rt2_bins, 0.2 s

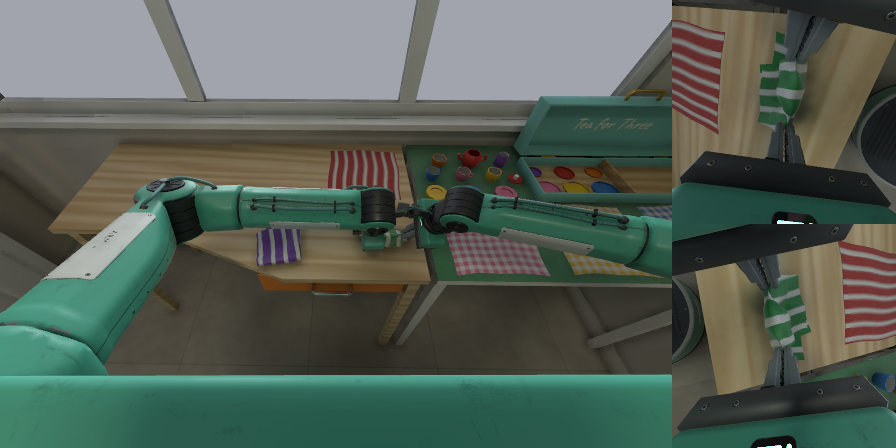R 551 -192 812, 37 27 -89, 92 3 39, 2. L 544 -89 813, 38 -4 -92, -93 -3 -38, 4. Base. Head 0 52. Camera 130 -2 1395, 61 0 -79, 0 -100 0

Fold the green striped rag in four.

0 120 128 121 126 114 128 251 120 128 121 128 115 128 242 128 128 128 128 128
